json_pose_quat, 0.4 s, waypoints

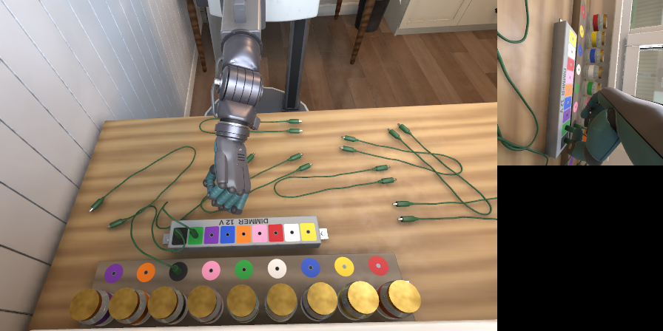R 774 16 86, 42 -59 -69, 78 62 -5, 6, tips 17 29 104, 18 66 105, 6 36 87, -8 31 78, -18 32 70. Base. Camera 1004 143 582, -55 -11 -83, -13 99 -5
{"arm": {"position": [0.774, 0.016, 0.086], "rotation": [0.343, 0.393, 0.831, -0.192], "gripper": 0.006, "thumb": [0.017, 0.029, 0.104], "index": [0.018, 0.066, 0.105], "middle": [0.006, 0.036, 0.087], "ring": [-0.008, 0.031, 0.078], "little": [-0.018, 0.032, 0.070]}, "base": [0.000, 0.000, 0.000]}

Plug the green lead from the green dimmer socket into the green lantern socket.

{"arm": {"position": [0.718, 0.023, 0.073], "rotation": [0.160, 0.354, 0.915, -0.109], "thumb": [0.017, 0.029, 0.105], "ring": [-0.008, 0.031, 0.077]}}
